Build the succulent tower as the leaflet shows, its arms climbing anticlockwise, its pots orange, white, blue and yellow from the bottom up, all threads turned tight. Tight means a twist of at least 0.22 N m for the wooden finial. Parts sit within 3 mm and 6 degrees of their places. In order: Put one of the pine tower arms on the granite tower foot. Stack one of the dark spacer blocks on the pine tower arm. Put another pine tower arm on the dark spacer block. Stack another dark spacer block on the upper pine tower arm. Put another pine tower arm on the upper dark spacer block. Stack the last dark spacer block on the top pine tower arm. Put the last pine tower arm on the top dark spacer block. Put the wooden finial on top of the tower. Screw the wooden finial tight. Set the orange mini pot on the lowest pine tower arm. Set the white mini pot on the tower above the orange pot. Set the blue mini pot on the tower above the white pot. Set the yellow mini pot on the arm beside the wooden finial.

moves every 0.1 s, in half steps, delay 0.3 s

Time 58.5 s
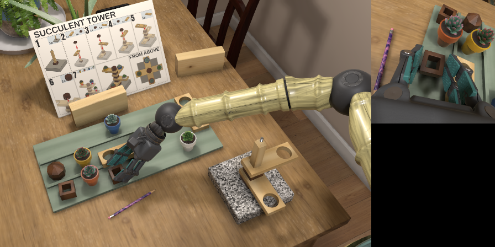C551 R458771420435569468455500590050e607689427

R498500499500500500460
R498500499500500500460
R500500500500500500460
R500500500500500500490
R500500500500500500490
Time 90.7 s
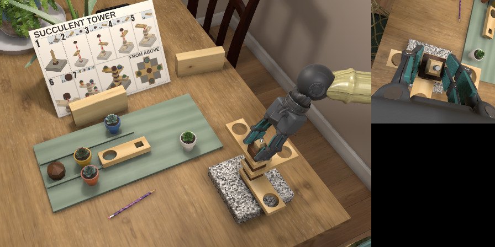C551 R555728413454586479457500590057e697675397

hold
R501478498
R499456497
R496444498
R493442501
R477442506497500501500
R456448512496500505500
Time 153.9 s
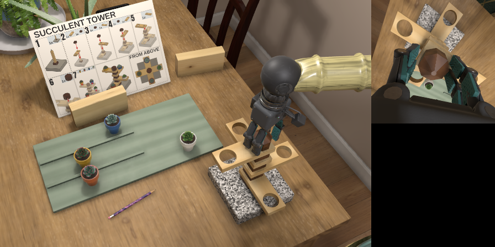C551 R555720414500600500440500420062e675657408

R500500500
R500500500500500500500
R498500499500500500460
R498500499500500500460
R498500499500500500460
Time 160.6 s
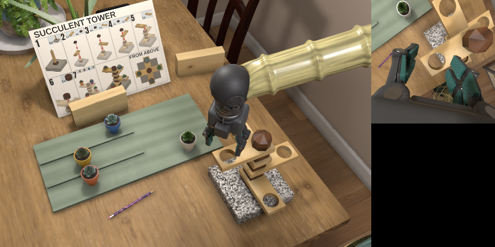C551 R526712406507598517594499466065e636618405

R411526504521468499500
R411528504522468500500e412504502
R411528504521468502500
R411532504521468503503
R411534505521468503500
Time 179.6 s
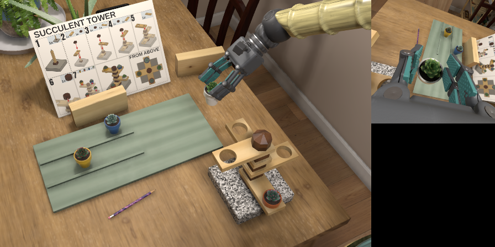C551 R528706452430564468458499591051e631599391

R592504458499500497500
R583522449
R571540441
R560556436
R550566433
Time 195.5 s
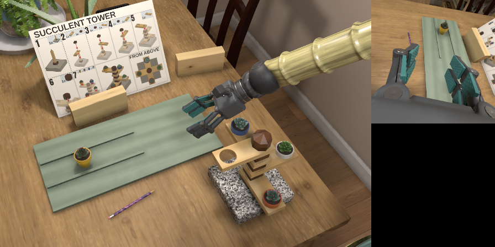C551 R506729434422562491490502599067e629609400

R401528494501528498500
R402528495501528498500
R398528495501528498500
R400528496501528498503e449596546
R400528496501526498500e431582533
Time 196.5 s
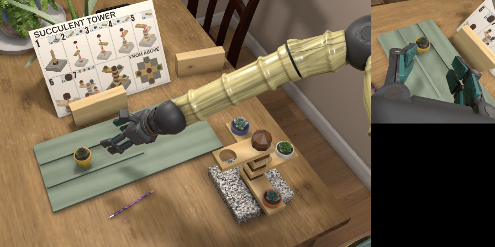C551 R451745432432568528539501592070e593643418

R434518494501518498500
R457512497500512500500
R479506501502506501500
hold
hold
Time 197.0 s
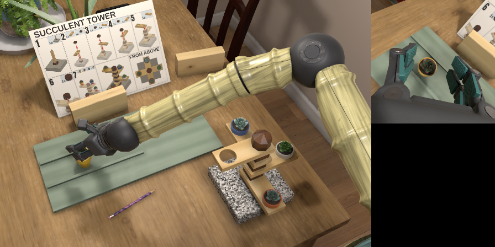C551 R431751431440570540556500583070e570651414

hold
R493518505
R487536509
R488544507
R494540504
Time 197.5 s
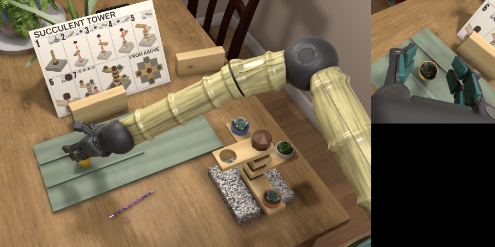C551 R429752431440569541556500583070e568653414

R500530500
R500520500
R500512500
hold
hold
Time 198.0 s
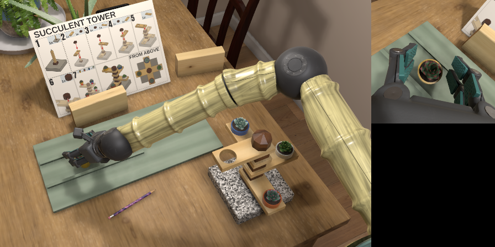C551 R428762432440569541556500583070e566661415

R500498500500500500460
R500498500500500500460
R500500500500500500460
R501500498500500500460
R501500498500500500490
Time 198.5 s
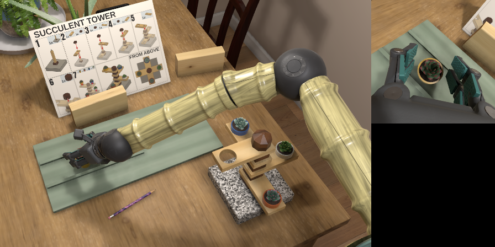C551 R428762432440569541556500583052e566661415

R500500500500500500490
R500500500498500499490
hold
hold
hold
hold
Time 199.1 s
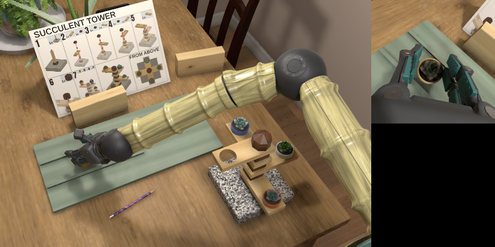C551 R428762432440570540556500583051e566661415

R501478498
R501456498
R503442499500502500500
R507436499500504500500
R521432497500510500500
R537428492500516500500
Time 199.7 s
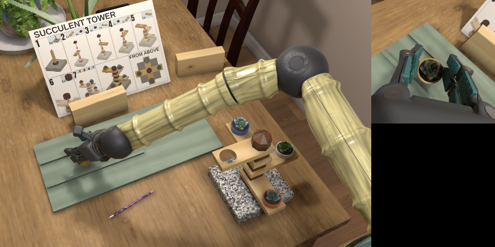C551 R428756432441570540556500583051e567655414

R559430489500526500500
R579436489500534500500
R586442488500536500500e542438487
R588444487501538498500
R588448485499540497500
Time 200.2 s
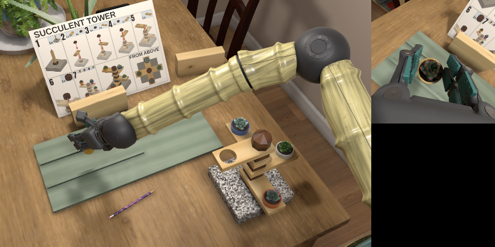C551 R439738430447569549569501573051e577641413

R588452485498540499500
R588456487500538500500
R590458488501538498500
R589462486499540497500
R588464485499540497500
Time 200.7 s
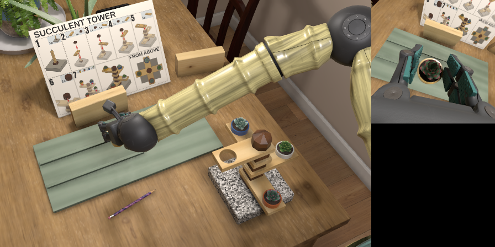C551 R463723426467569564590501544051e588626409

R589464486499540497500
R591466487498540499500
R589470486500540500500
R589472486501540498500
R589476486499540497500
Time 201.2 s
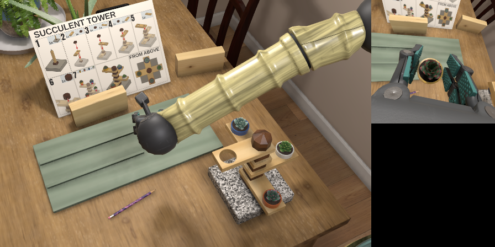C551 R488713423492569572599501510051e598616404

R589478486498540499500
R589482486500540500500
R589484486501540498500
R588486485499540497500
R583486485498538499500
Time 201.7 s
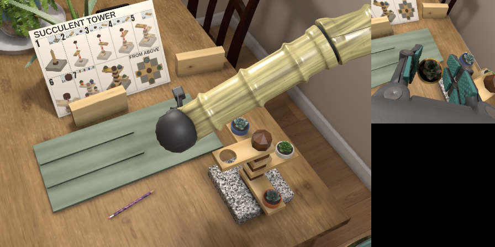C551 R512706418518570569597501474051e608609400

R568490489500530500500
R546494491501522498500
R522498495e508504502
Re504506506
hold
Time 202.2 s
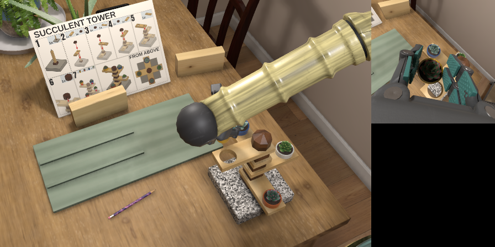C551 R534702415538570561584501446051e617606398

hold
R496504480499502502500
R494510462
R493518454
R494524457
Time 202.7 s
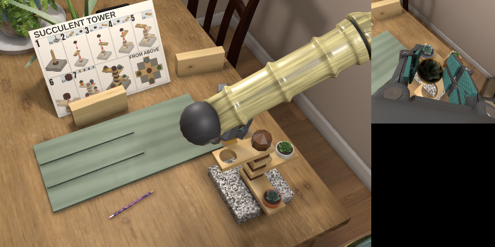C551 R535702414541569559582500443051e616607399

R495532473498500499500
R498536490
R501532498
R500524500
R498518499
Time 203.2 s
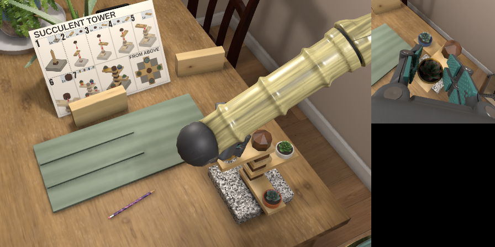C551 R534709404541570559582500443051e609608399

R498516499
R500514500
R500512500
hold
hold
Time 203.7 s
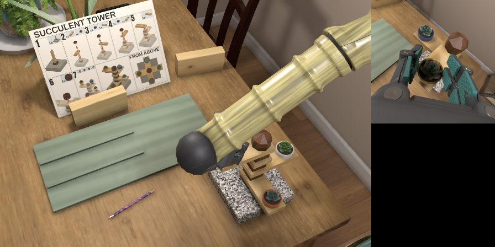C551 R534715404541570559582500443051e607610401

R500500500
hold
hold
hold
hold
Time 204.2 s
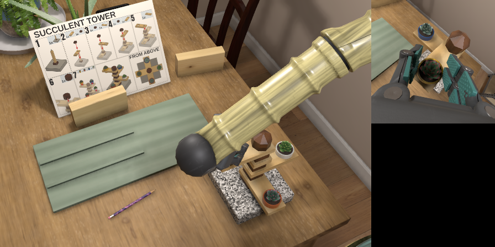C551 R534716404541570559582500443051e607610401

hold
hold
hold
R500500500500500500513
hold
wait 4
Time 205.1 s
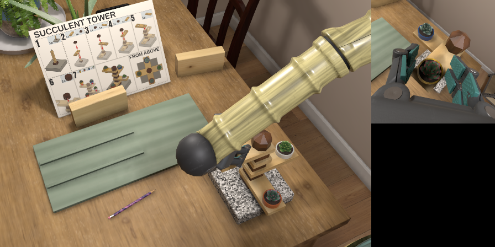C551 R534716404541570559582500443064e607610401

R496480494
R490458484500500500512
R475450464
R463452444500500500521e456440443
R456456436e445436435
R456458436500500500505
R466468450
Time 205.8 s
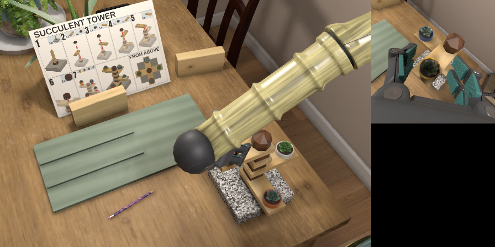C551 R530708399541570559582500443079e603602394

R479480470
R489490486
hold
hold
hold
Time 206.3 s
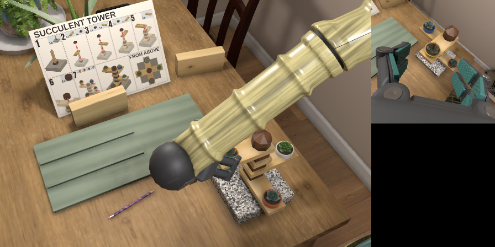C551 R521699386541570559582500443090e594595386

hold
hold
hold
hold
hold
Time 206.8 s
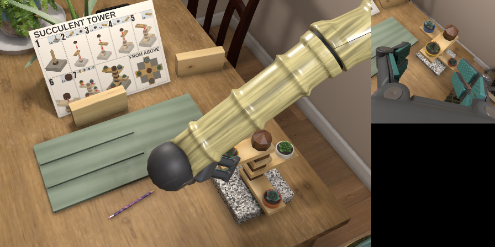C551 R521699386541570559582500443090e594595386

hold
hold
hold
hold
hold
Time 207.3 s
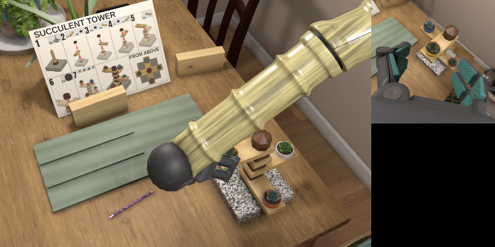C551 R521699386541570559582500443090e594595386

hold
hold
hold
hold
hold
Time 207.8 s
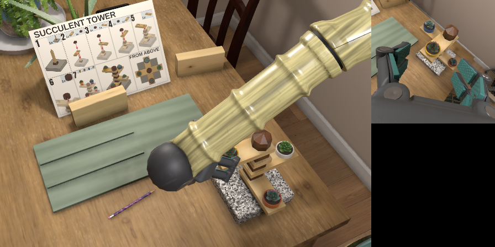C551 R521699386541570559582500443090e594595386

done
